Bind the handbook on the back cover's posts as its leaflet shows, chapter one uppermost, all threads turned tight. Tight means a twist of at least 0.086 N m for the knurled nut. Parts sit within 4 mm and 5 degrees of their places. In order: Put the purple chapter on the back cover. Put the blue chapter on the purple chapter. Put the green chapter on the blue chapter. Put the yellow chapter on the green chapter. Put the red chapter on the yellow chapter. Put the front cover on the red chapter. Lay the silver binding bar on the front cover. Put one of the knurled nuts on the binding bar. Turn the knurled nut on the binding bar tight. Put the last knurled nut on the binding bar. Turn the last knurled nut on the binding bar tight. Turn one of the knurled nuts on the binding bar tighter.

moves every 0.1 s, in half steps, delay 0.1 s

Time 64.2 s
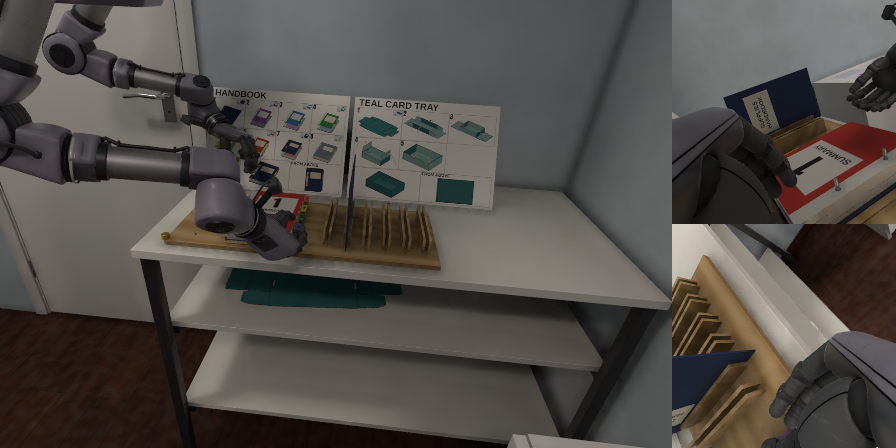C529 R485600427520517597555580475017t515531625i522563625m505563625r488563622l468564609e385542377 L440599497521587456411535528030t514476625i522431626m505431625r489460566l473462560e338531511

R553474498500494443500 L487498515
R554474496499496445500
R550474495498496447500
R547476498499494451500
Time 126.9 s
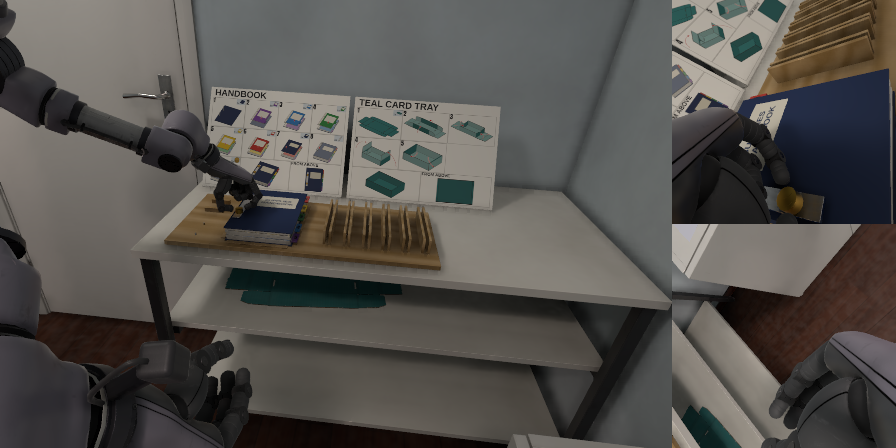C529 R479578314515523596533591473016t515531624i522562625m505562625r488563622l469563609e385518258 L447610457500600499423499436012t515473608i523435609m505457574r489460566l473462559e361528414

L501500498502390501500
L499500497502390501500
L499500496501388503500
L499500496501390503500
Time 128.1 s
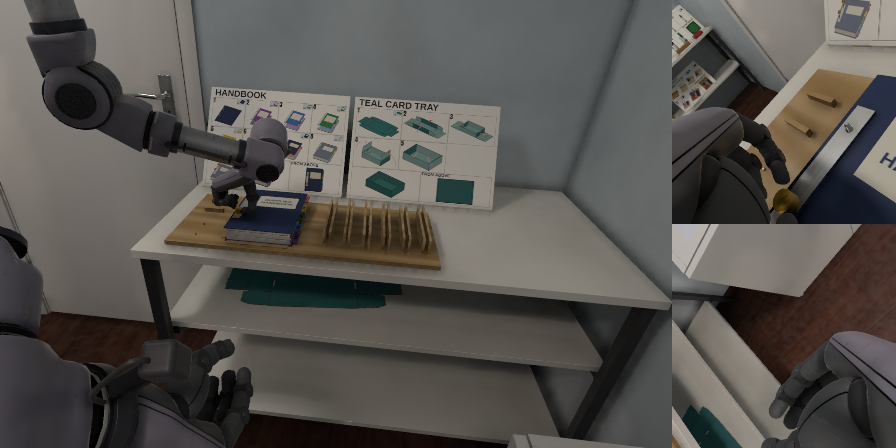C529 R479578314515523596533591473016t515531624i522562625m505562625r488563622l469563609e385518258 L447611456500600500591500458012t515473608i523435609m505457574r489460566l473462559e402536409

L502500501
L500500500
hold
hold
hold
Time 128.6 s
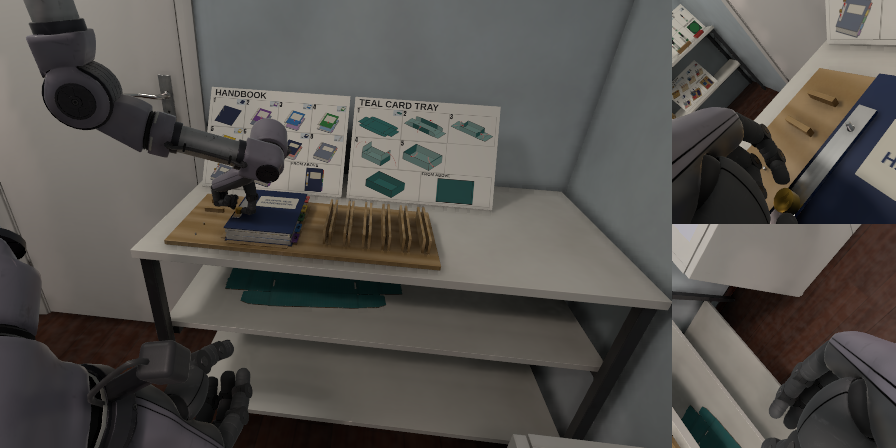C529 R479578314515523596533591473016t515531624i522562625m505562625r488563622l469563609e385518258 L447611456500600500591500458012t515473608i523435609m505457574r489460566l473462559e402536409

L498500499
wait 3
Lt501498500i500501500
Lt501495500i500505500
hold
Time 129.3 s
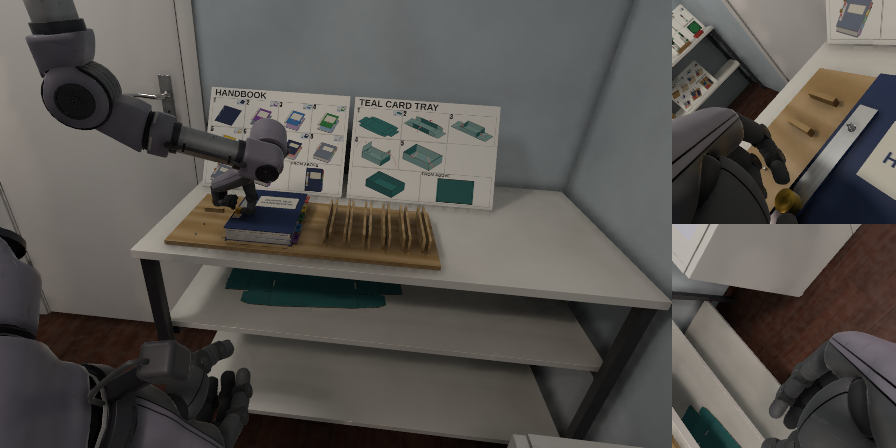C529 R479578314515523596533591473016t515531624i522562625m505562625r488563622l469563609e385518258 L447611456500600500591500458011t515472608i522436609m505457574r489460566l473462559e402536409

Lt500501500i500505500
L500500500t500502500i500505500
Li500505500
Lt500497499i500502498
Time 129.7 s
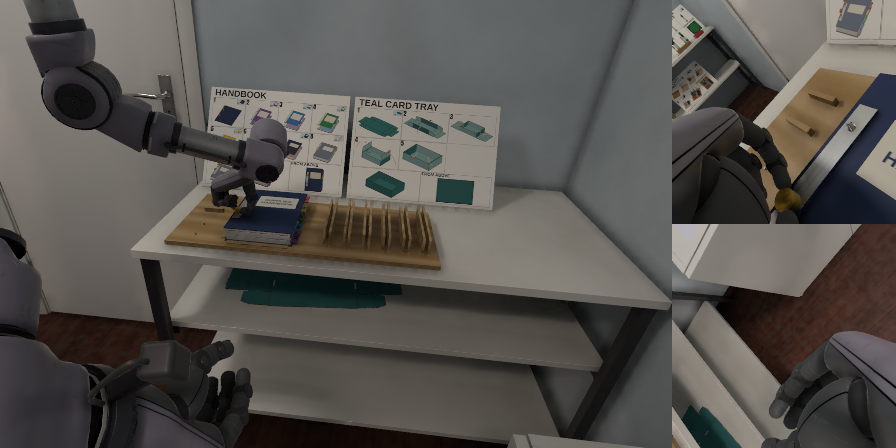C529 R479578314515523596533591473016t515531624i522562625m505562625r488563622l469563609e385518258 L447611456500600500591500458008t516472608i522441610m505457574r489460566l473462559e402536409

Lt501489496i499508494m500500498r500500498l500500498
Lt502482493i499514490m500500497r500500497
Lt503482492i499515490m500500497l500500497
L500500500500506500500t502486495i499513493m500500497r500500497
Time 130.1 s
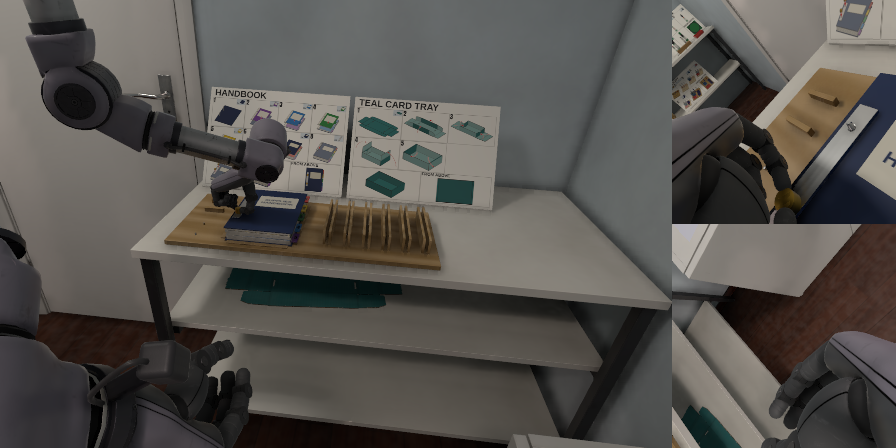C529 R479578314515523596533591473016t515531624i522562625m505562625r488563622l469563609e385518258 L447611456500600500591500458005t515469607i522442609m505457571r489460563l473462557e402536409

L499500502500542500500t502492497i499509496m500500497r500500497l500500498
L501502503500580500500t502493498i499508497m500500497l500500498
L501502503500600500500t503492497i499509496m500500497r500500497l500500498
L501502503500606500500t503490496i499511494m500500497l500499498
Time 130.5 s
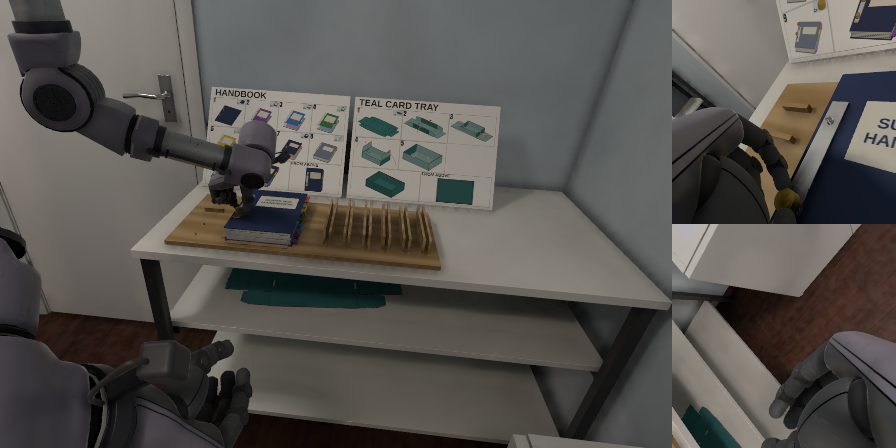C529 R478578314515523596533591473016t515531624i522562625m505562625r488563622l469563609e385518258 L447611456500600500570500429005t515469608i522442609m505456568r489460560l473462555e397537406

L501502503501606498500t503488495i499513493m500500497r500499497l500499498
L501502503501604498500t503486494i499514492m500500497l500499498
L501502503500602500500t503484493i499516490m500499498r500499498l500499498
L502502501498600499500t504482492i499517489m500499498r500499499
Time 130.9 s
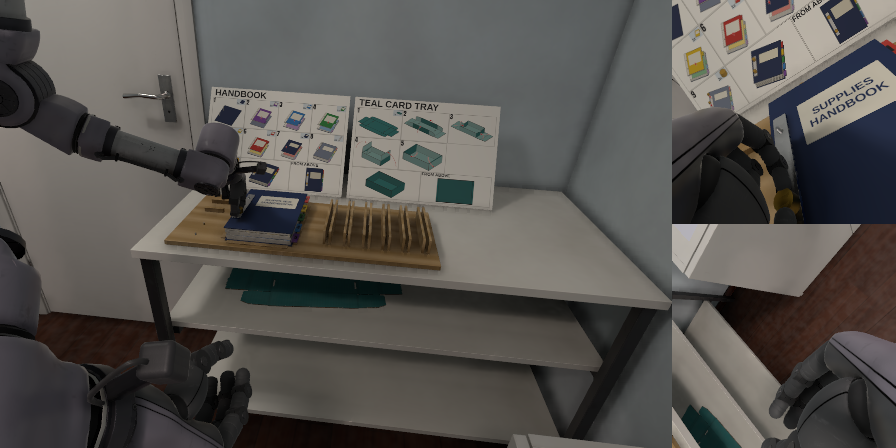C529 R479578314515523596533591473016t515531624i522562625m505562625r488563622l469563609e385518258 L447611457499600500495500400005t515469608i522442609m505456564r488459557l473461552e376534402

L502502501499600497500m500499499r500499499l500499499
L502502501499596497500r500499499l500499499
L503502499500594500500r500499499
L503502499500592500500
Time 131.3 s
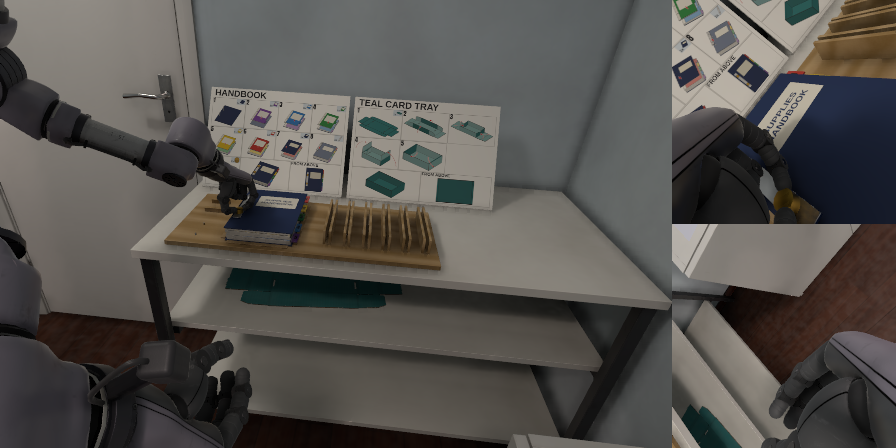C529 R479578314515523596533591474016t515531624i522562625m505562625r488563622l469563609e385518258 L448611457499600500432500426005t515469608i522442609m505455563r488457556l472460551e363529410

L503502499498592499500
L501502498498590499500
L501502498498588499500
L501502498500588500500
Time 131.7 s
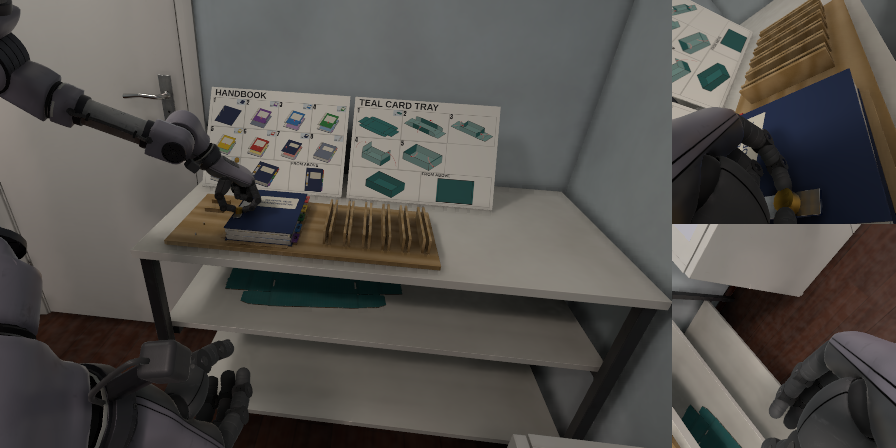C529 R479578314515523596533591473016t515531624i522562625m505562625r488563622l469563609e385518258 L448611457500600501404500474005t515469608i522442609m505455563r488457555l472460551e359526420

L501502498499588502500
L501502496497588501500
L501502496497590501500
L499500496497594501500
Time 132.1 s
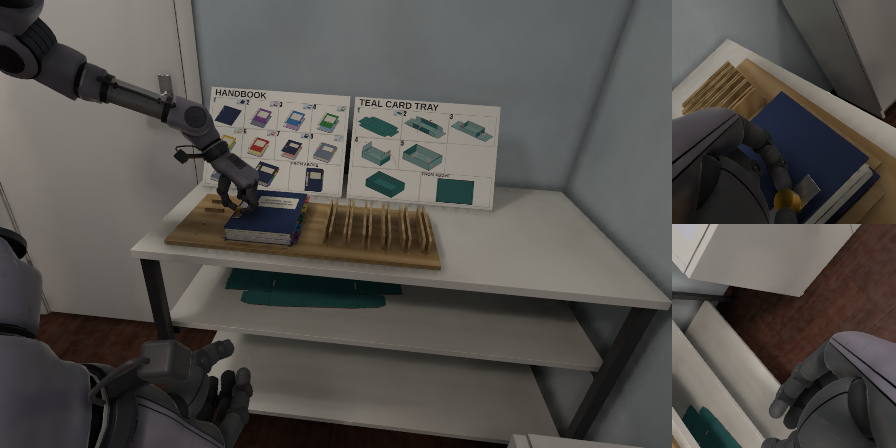C529 R479578314515523596533591473016t515531624i522562625m505562625r488563622l469563609e385518258 L449611457500600501406500535005t515469608i522442609m505455563r488457555l472460551e362522437

L499500496497596501500
L499502496497596501500
L497502497499598502500
L497502497499602502500
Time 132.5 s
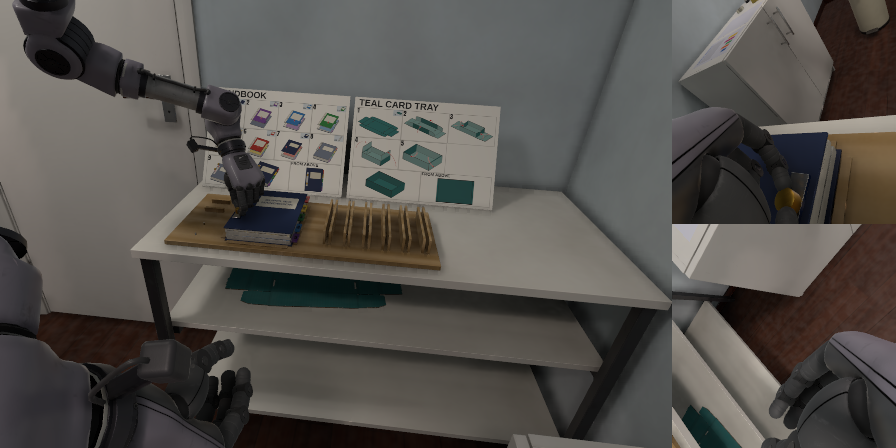C529 R479578314515523596533591473016t515531624i522562625m505562625r488563622l469563609e385518258 L449611456501600500456500590005t516469608i522442610m505455563r488457555l472460551e379524446

L497502497499604502500
L495502496501604503500
L494502498501606503500
L494502498501608504500
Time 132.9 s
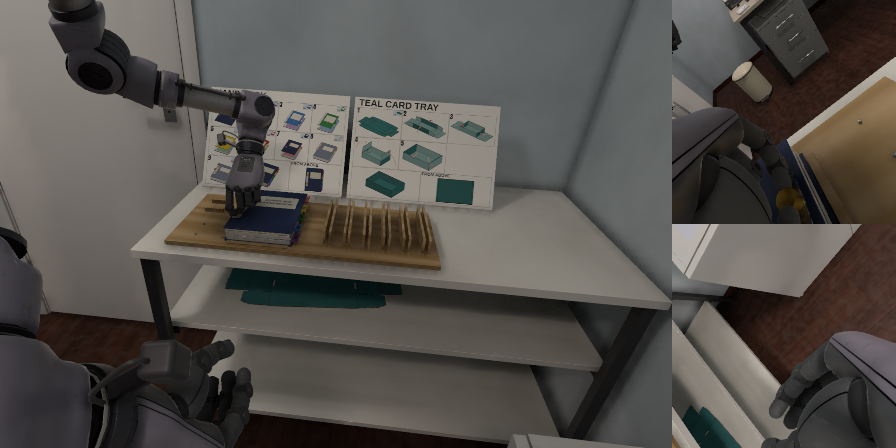C529 R479578314515523596533591473016t515531624i522562625m505562625r488563622l469563609e385518258 L449611455502600500527500596005t518469608i522442610m505455563r488457555l472460551e397529440

L494502500503608505500
L494500500503600503500
L496500501501568503500t500482491
hold
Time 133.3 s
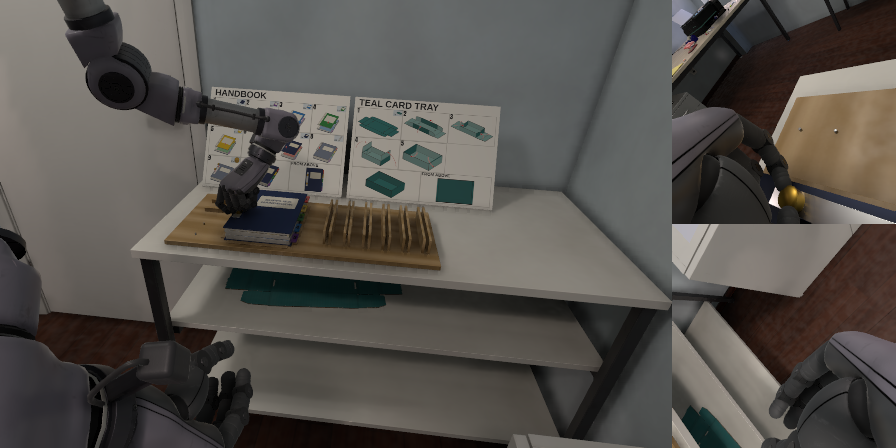C529 R479578314515523596533591473016t515531624i522562625m505562625r488563622l469563609e385518258 L448611455501600499578500562005t517469608i522442609m505455563r488457555l472460551e407532430

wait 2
Lt502487493i499513492
Lt501495498i500505498
Lt500501500i500499500
hold
Lt500502500i500499500
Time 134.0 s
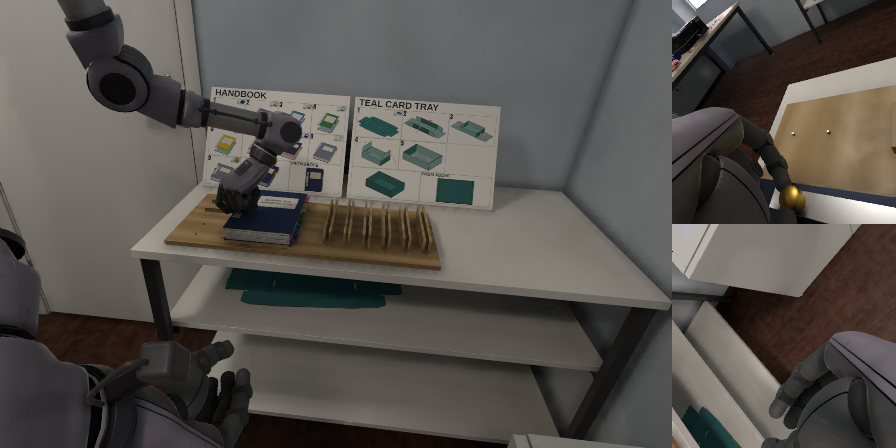C529 R479578314515523596533591473016t515531624i522562625m505562625r488563622l469563609e385518258 L448611455500600499581500558006t515469608i522442610m505455563r488457555l472460551e409533428

Li500499500
Lt500503500i500497500
Lt501507500i501491499m500501503r500501503l500501502
Lt501506500m500501507r500501505l500501504
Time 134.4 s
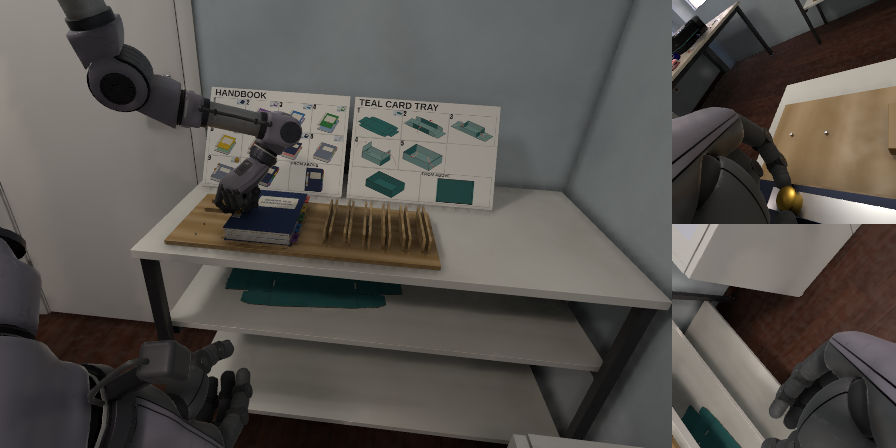C529 R479578314515523596533591473016t515531624i522562625m505562625r488563622l469563609e385518258 L448611455500600500581500558010t515472608i522439610m505455563r488457556l472460551e409533428

Lt500502500i500495500m500502507r500501505l500501505
L500498500t500498500m500500506r500501506l500501505
L499492502500492500500m500500505r500501505l500501504
L501484504500480500500i500501500r500501504l500501504
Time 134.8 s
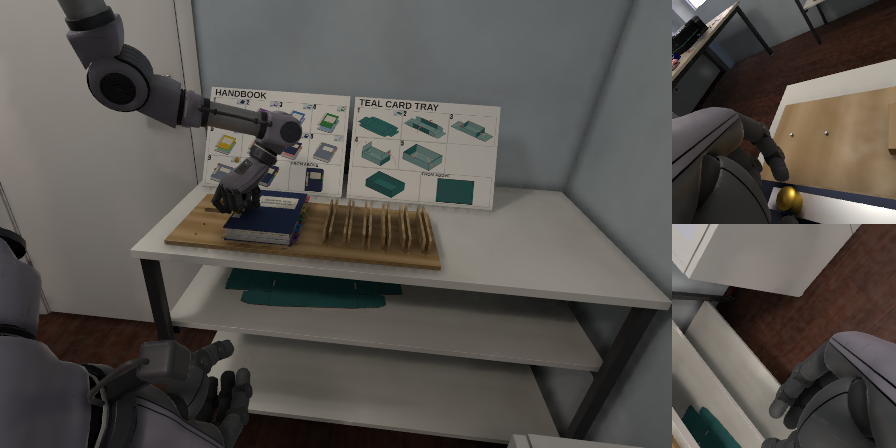C529 R479578314515523596533591473016t515531624i522562625m505562625r488563622l469563609e385518258 L448610455500600500580500560015t515475608i523432609m505457572r489459563l473462557e408532429

L503472511500460500500
L506466519500440500500r500501501
L508468532500420500500
L513476544498410499500r500500501
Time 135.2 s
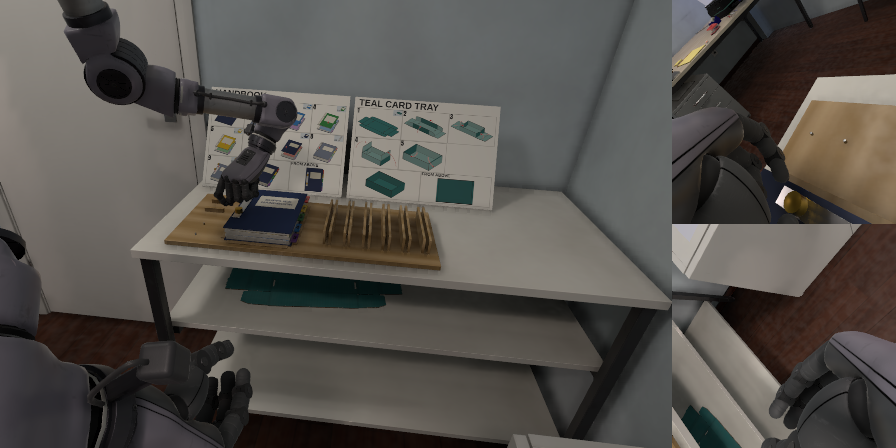C529 R479578314515523596533591473016t515531624i522562625m505562625r488563622l469563609e385518258 L449604459500600501552500586014t515474608i523433609m505457574r489460566l473462560e402529439

L514482553499406497500
L518486561497404495500
L519492565497406495500
L521496572498406493500
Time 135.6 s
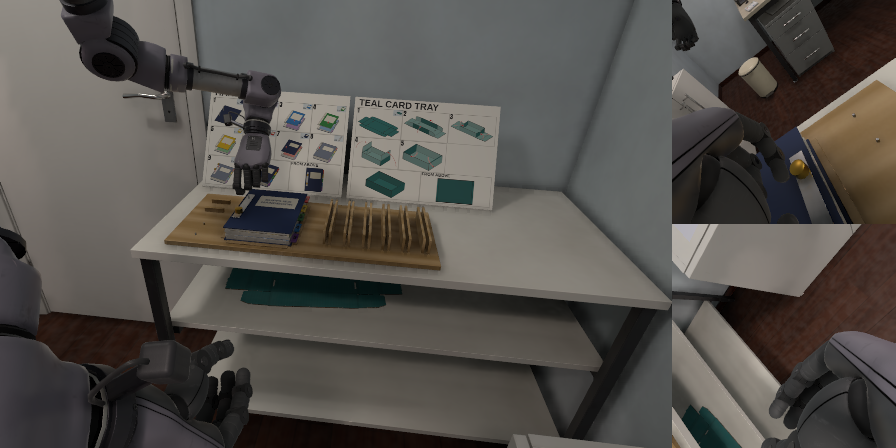C529 R479578314515523596533591473016t515531624i522562625m505562625r488563622l469563609e385518258 L452602469500600500496500600014t515474608i523433609m505457574r489460566l473462560e395523451

L521498572501408492500
L520500576502408492500
L520502576505408491500
L520506576508410488500
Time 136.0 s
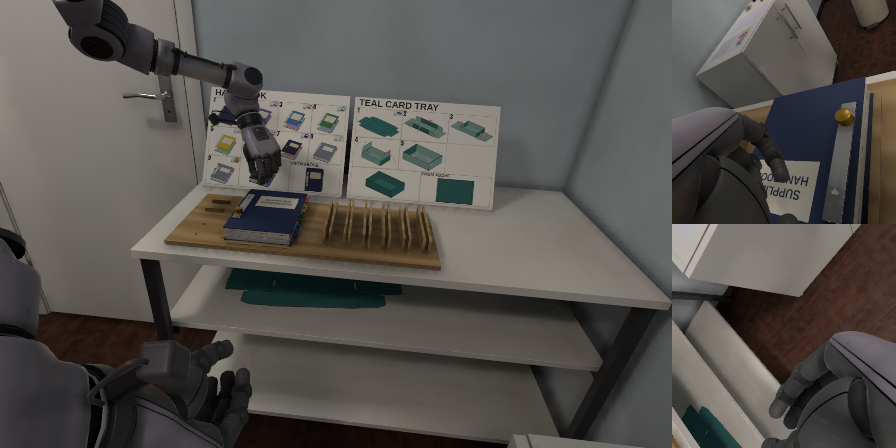C529 R479578314515523596533591473016t515531624i522562625m505562625r488563622l469563609e385518258 L457601486504600503431500572014t515474608i523433609m505457574r489460566l473462560e384515461

L517512577514412483500
L515518576523418480500
L511530564532432479500
L508540547537450478500
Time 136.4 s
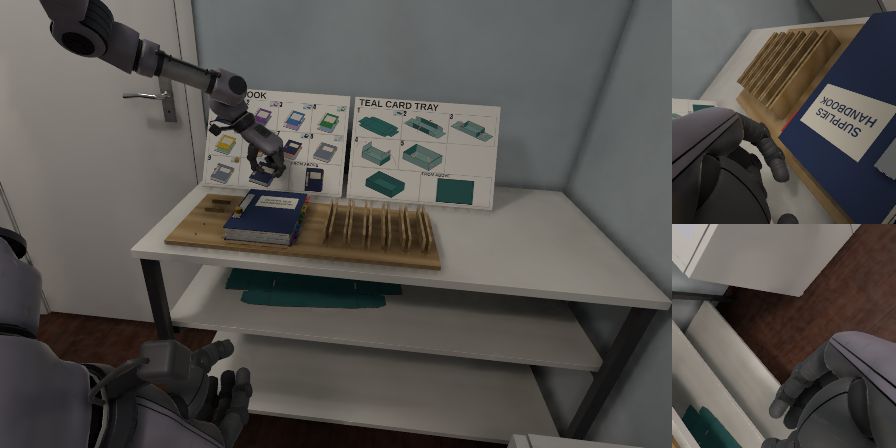C529 R479578314515523596533591473016t515531624i522562625m505562625r488563622l469563609e385518258 L460604500508598517404503528014t515474608i523433609m505457574r489460566l473462560e379515460

L506540527533470483500
L505530512525488489500
L503518505
hold
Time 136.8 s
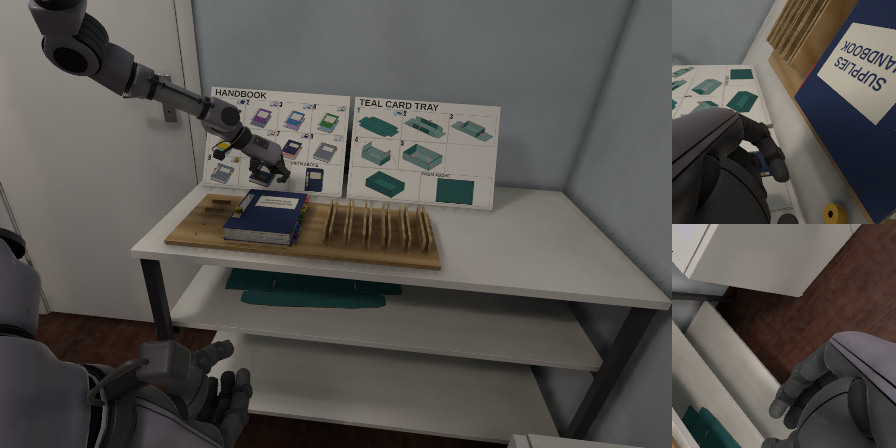C529 R479578314515523596533591473016t515531624i522562625m505562625r488563622l469563609e385518258 L461611506513592537401509511014t515474608i523433609m505457574r489460566l473462560e380522450

L497502501504500501500
hold
hold
L502524501
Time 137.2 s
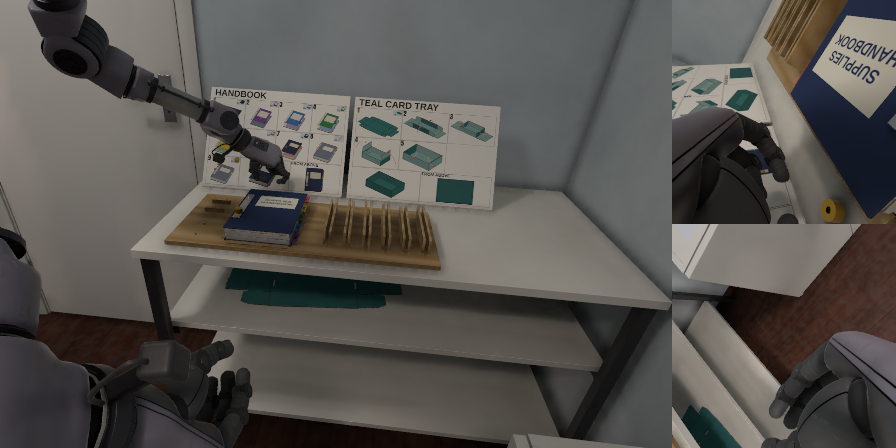C529 R479578314515523596533591473016t515531624i522562625m505562625r488563622l469563609e385518258 L461611506513591539401509512014t515474608i523433609m505457574r489460566l473462560e380523449

L503548503
L504550501
L501538503
L497534503
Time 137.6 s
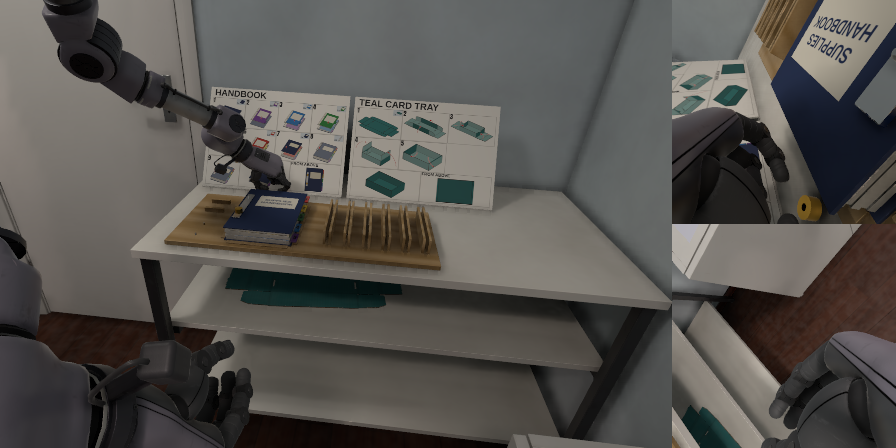C529 R479578314515523596533591473016t515531624i522562625m505562625r488563622l469563609e385518258 L461619506513591539401509512014t515474608i523433609m505457574r489460566l473462560e387524449

L499528502
L502516501
hold
hold
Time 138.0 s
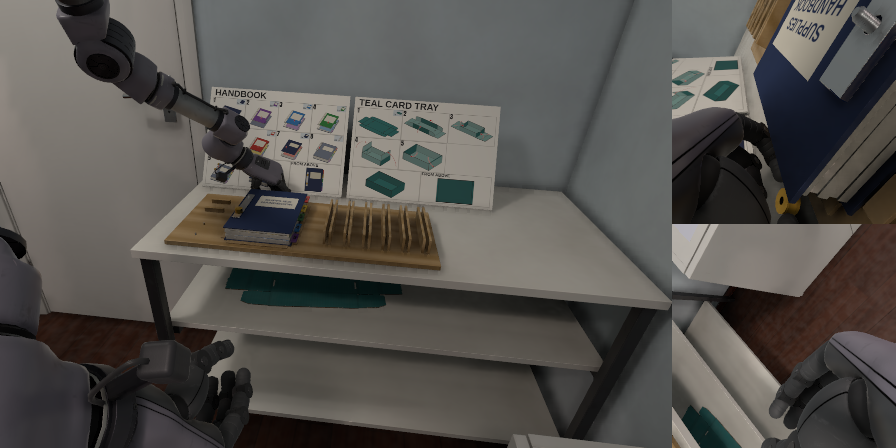C529 R479578314515523596533591473016t515531624i522562625m505562625r488563622l469563609e385518258 L461624507513591539401509512014t515474608i523433609m505457574r489460566l473462560e393524450

hold
Lt500499500i500501500
Lt500496500i499505500
hold
Li499505500
Lt500498500i499505500
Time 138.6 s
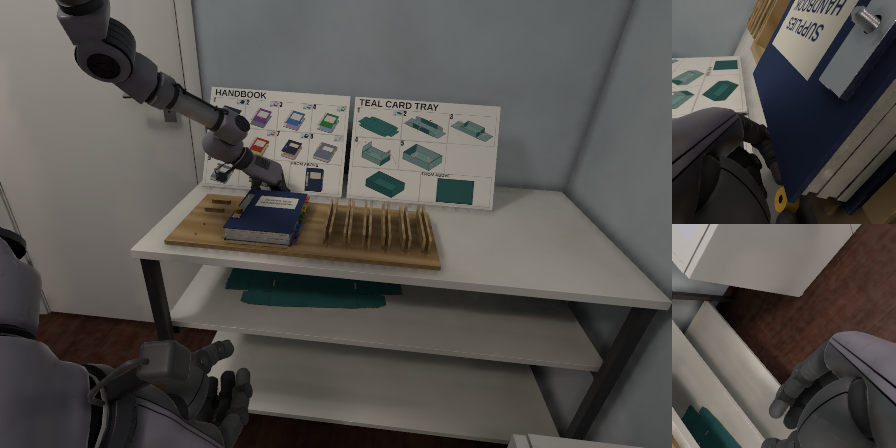C529 R479578314515523596533591473016t515531624i522562625m505562625r488563622l469563609e385518258 L461624507513591539401509512009t515471608i522437609m505457574r489460566l473462560e393524450

Li500505500
Lt500498500i500500501
Lt500500499i500501499r500500499
Lt501497498i500503498m500500497r500500497l500500497
Li500504498
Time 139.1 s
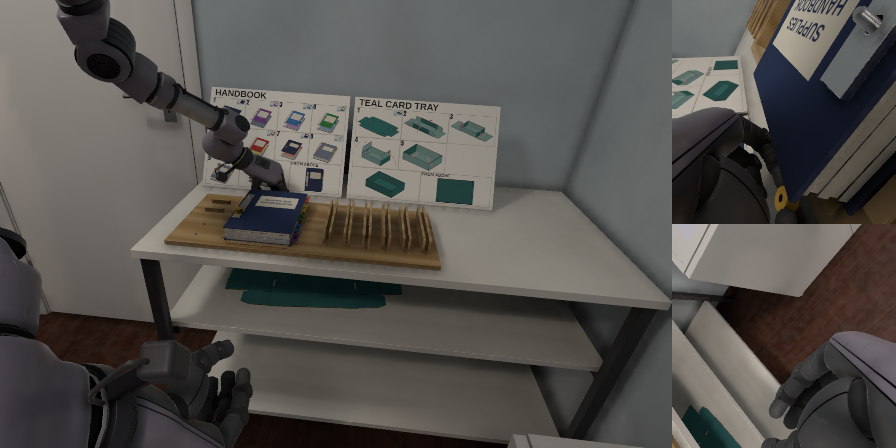C529 R479578314515523596533591473016t515531624i522562625m505562625r488563622l469563609e385518258 L461624507513591539401509512006t515470608i522440610m505457574r489460566l473462560e393524450

Lt501495499i500505498m500500497r500500497
Lt500497500i500503499m500500497r500500497l500500498
Lt500498500i500502500m500500497l500500498
Lm500500497r500499498
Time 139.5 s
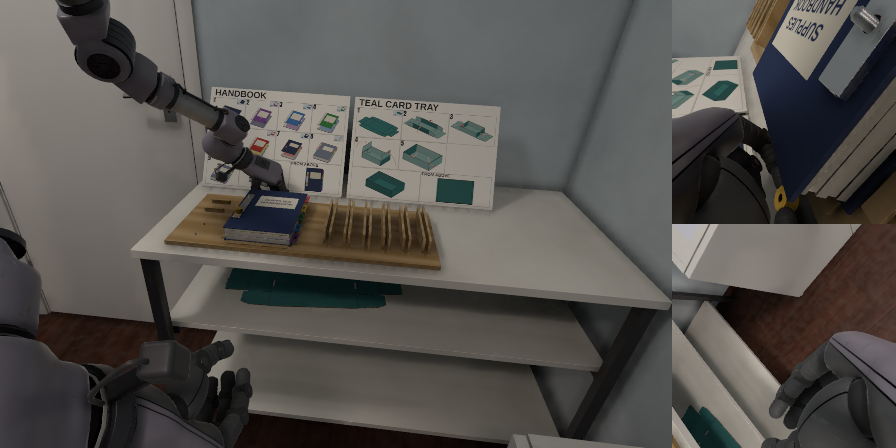C529 R479578314515523596533591473016t515531624i522562625m505562625r488563622l469563609e385518258 L461624507513591539401509512005t515469608i522441609m505457569r489460562l473462556e393524450

Ll500499499
hold
L500496500
L498488499
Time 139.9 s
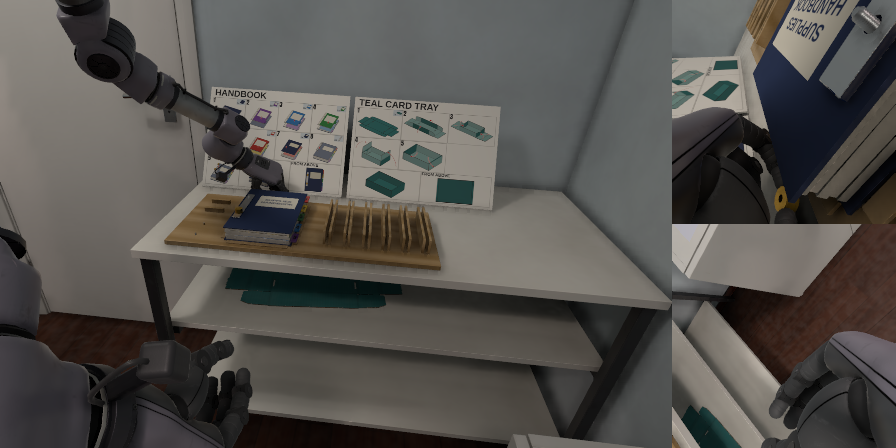C529 R479578314515523596533591473016t515531624i522562625m505562625r488563622l469563609e385518258 L461624507513591539401509512005t515469608i522441609m505457567r488459560l473461555e393524450

L500476500
L500464500497498501500
L500450500491496501500
L501440498484494503500
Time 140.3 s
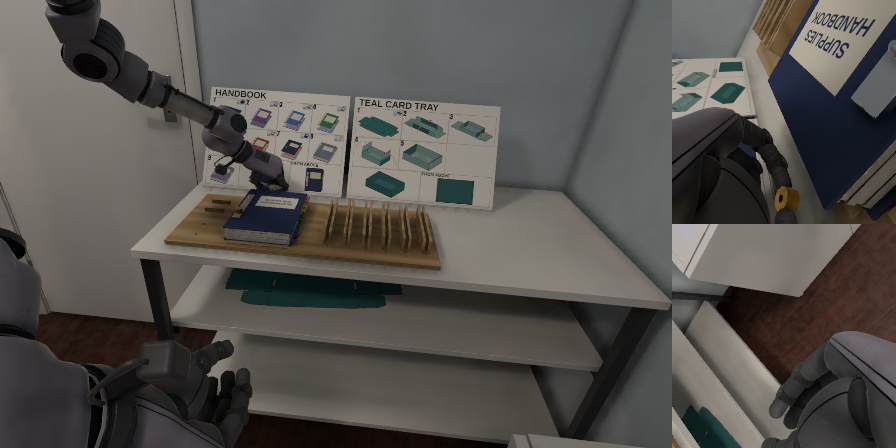C529 R479578314515523596533591473016t515531624i522562625m505562625r488563622l469563609e385518258 L461618507512592537401508511006t515469608i522441610m505457567r488459560l473461555e388524449

L502442492470484507500
L506450483456472511500t501497499i500503498
L508464475449464509500i500504498m500499500r500500499l500500499
L507474471448460506500t501496499m500499499r500499498
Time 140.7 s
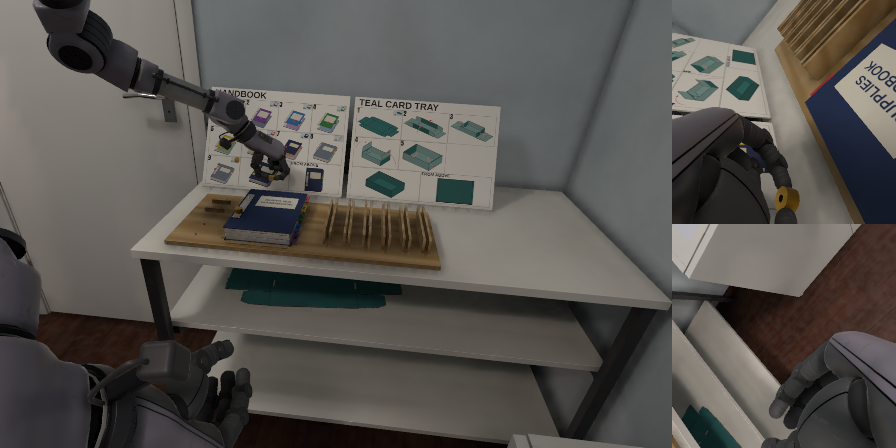C529 R479578314515523596533591473016t515531624i522562625m505562625r488563622l469563609e385518258 L461607503503599516400504495005t515469608i522441609m505457567r488459560l473461555e381521452

L506484468446458504500i500504498m500499498l500499498
L506488468446458499500t501495498i500504498m500500497r500499498l500499498
L505494470443460494500t501494498i500505498m500500497r500499498
L505500470444464490500t501495498l500499499
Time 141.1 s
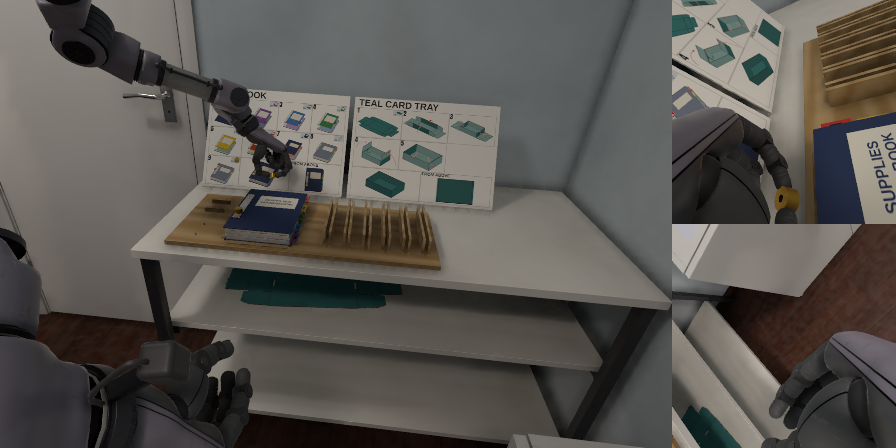C529 R479578314515523596533591473016t515531624i522562625m505562625r488563622l469563609e385518258 L463604495503598478406495466005t515469608i522442609m505456565r488458558l472460552e381518455

L506504468443466488500t501496499i500504498m500499500
L506510468442470485500i500505498m500500501r500501500
L504520474447474483500t501495499
L504526480456480481500m500500499
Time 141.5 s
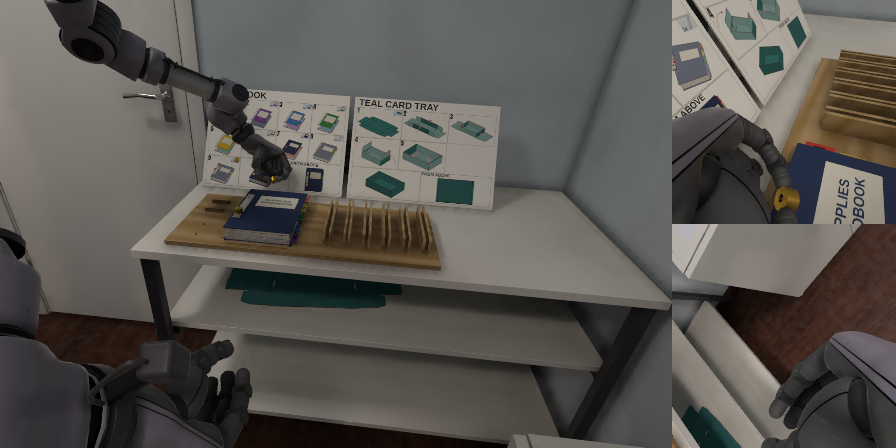C529 R479578314515523596533591473016t515531624i522562625m505562625r488563622l469563609e385518258 L465605488521580444415486449005t515469608i522442610m505455564r488457557l472460552e383517458

L502526488471488486500r500499499
L502520494482496492500l500500499
L501514496t501495498
L501510498t501497499i500504498
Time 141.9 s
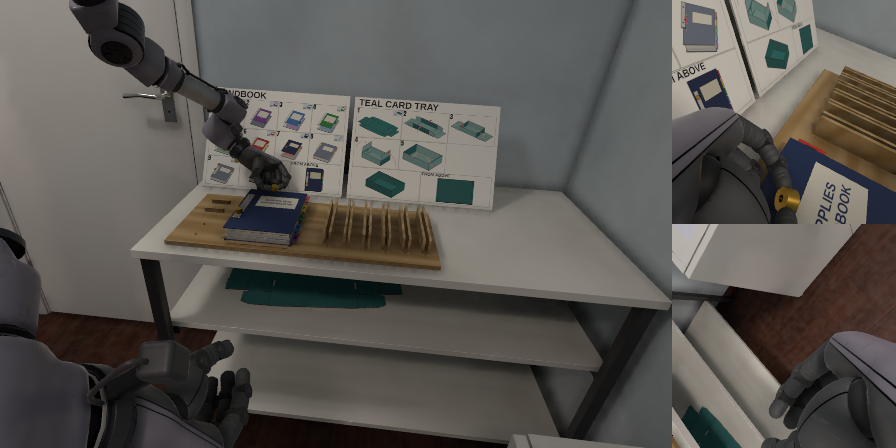C529 R479578314515523596533591473016t515531624i522562625m505562625r488563622l469563609e385518258 L466609485532566431417483446005t515469608i522442610m505455563r488457556l472460551e397518458

L498510499i500503498m500500502r500501502l500501502
L499508502m500501503r500502503
L502506501t500497499m500501504l500501503
L502502501500500500500i500503499r500501502l500501502
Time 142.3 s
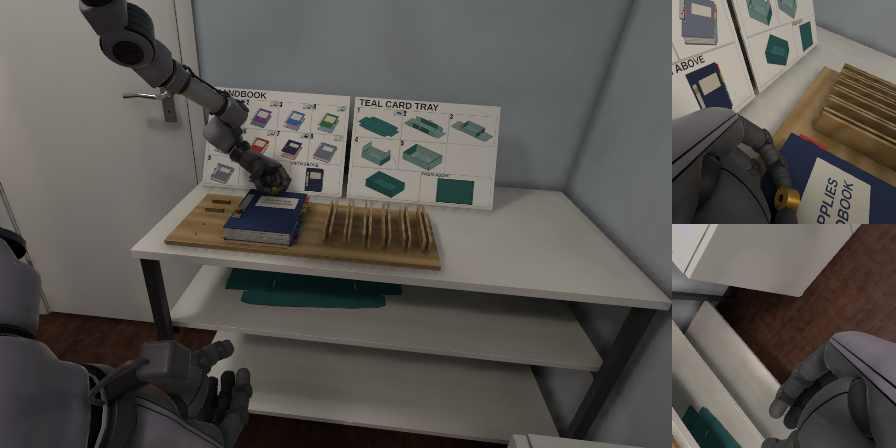C529 R479578314515523596533591473016t515531624i522562625m505562625r488563622l469563609e385518258 L466611485531566432417483446005t515469608i522441610m505456566r488459559l472461553e401518458

hold
hold
Lt501499499i500502499
Lt501500500i500500499
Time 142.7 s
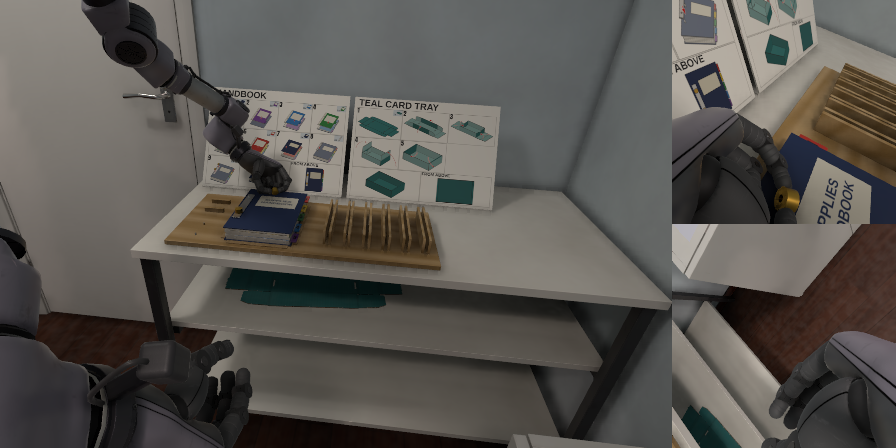C529 R479578314515523596533591473016t515531624i522562625m505562625r488563622l469563609e385518258 L466611485531566431417483446005t515469608i522441610m505456567r488459560l473461554e401518458

Lt500501500r500500499
Li500499500
Lt500501500i500499500
Lt500502500i500498500
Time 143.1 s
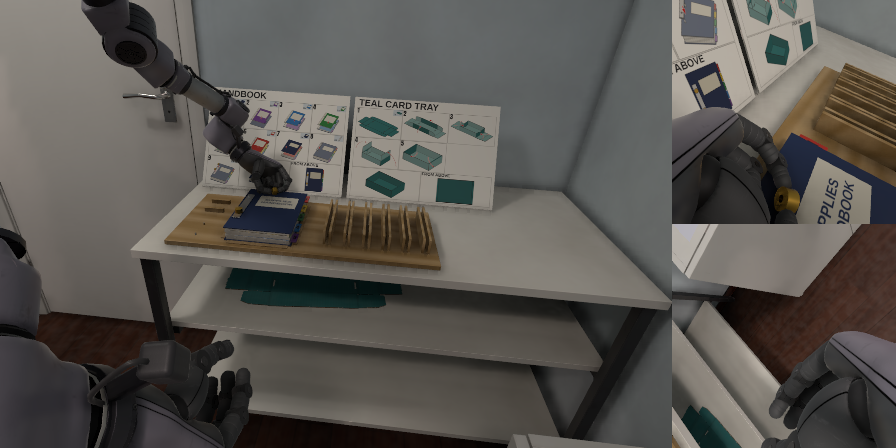C529 R479578314515523596533591473016t515531624i522562625m505562625r488563622l469563609e385518258 L466611485531566431417483446007t515470609i522440610m505456567r488459559l473461554e401518458

Lt500505500i500494500r500500501
Lt500505500i500493500m500500503r500501504l500501502
Lt500502500m500500505r500501505l500501504
Li500498500m500500505r500501505
